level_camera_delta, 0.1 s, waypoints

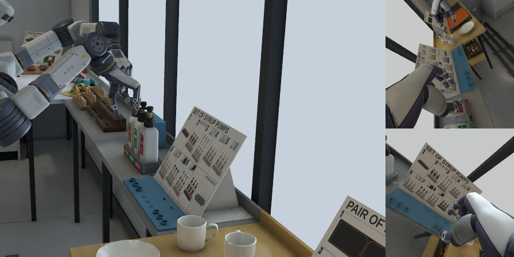R -186 346 1520, 0 100 1, 93 -1 37, 23, tips 15 20 124, 15 73 125, 7 43 74, -10 40 66, -22 39 60. L -263 339 1847, 1 100 0, -53 0 85, 38, tips 15 -21 125, 24 -74 125, 6 -74 125, -10 -40 66, -21 -39 59. Base. Camera 659, 1 25 97, 100 -4 0

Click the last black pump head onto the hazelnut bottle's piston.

R501500501500501500501t500500500i499501500m500500500r500501499l501500499 L496499498500500501501t500501499i500499500m500499500r500500499l500500500 B500499500
